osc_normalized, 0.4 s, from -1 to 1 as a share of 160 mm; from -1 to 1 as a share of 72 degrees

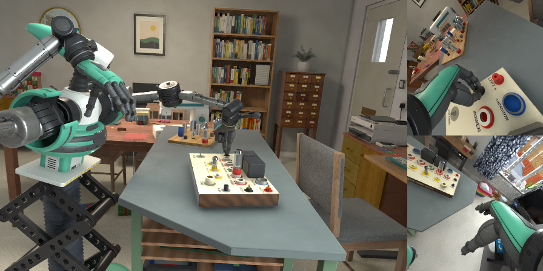R 342 -327 289, 1 0 -100, 100 0 1, 96, tips 15 -12 123, 21 106 124, 4 106 125, -13 107 122, -28 104 102. L 619 182 73, -1 0 -100, 26 -97 0, 10, tips 15 -35 124, 24 -60 126, 6 -59 124, -10 -40 63, -21 -39 57. Base. Camera 684 -1038 433, -13 96 -24, 99 15 5

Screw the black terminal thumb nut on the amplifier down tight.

[0.000, 0.000, 0.000, 0.000, 0.000, 0.000, -1.00, 0.000, 0.000, 0.000, 0.000, 0.000, 0.000, 0.000, 0.000, 0.000, 0.000, 0.000, 0.000, 0.000, 0.000, 0.000, 0.006, 0.010, -0.002, -0.009, -0.003, -0.591, 1.00, -0.004, -0.007, 0.003, 0.000, 0.006, 0.003, 0.000, 0.000, 0.000, 0.001, 0.001, -0.026, 0.000, -0.002, -0.018, 0.000, 0.000, 0.000]
